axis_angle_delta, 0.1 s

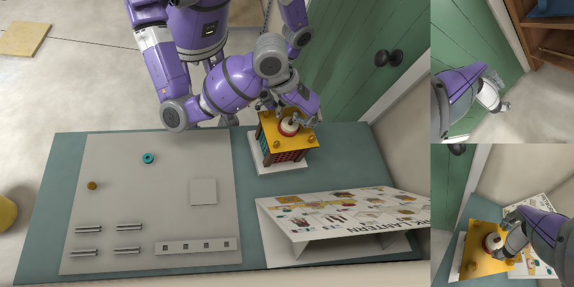R 448 59 1024, 2 -1 -100, 67 74 1, 60, tips 15 9 125, 24 84 126, 7 84 125, -10 40 66. L 168 302 471, -5 -6 -100, -64 -77 8, 40, tips 15 -19 124, 21 -74 125, 4 -74 125, -12 -75 122. Base. Camera 682 -299 1572, -41 22 -89, 43 90 2

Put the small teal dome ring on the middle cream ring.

right position: -0.7 -3.8 1.9; rotation: -0.09 0.92 -0.38 0.2; gripper: 6.0; index: 0.0 0.0 0.0; middle: 0.0 0.0 0.0; ring: 0.0 0.0 -0.1
left position: 0.0 0.0 0.0; gripper: 4.0; thumb: 0.0 0.0 0.0; middle: 0.0 0.0 0.0; ring: 0.0 0.0 0.0
base: 0.0 0.0 0.0
